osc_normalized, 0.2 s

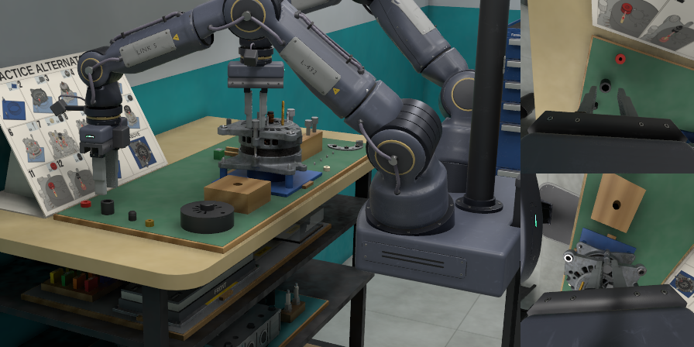R 419 74 153, 0 0 -100, 90 44 0, 15. L 590 348 67, 0 0 -100, 20 -98 0, 38. Base. Camera -387 1596 547, 44 -85 -28, -89 -46 1

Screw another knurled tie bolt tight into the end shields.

[0.001, 0.002, 0.000, 0.000, -0.001, -0.656, 1.00, 0.000, 0.000, 0.000, 0.000, 0.000, 0.000, 0.30, 0.000, 0.000, 0.000]
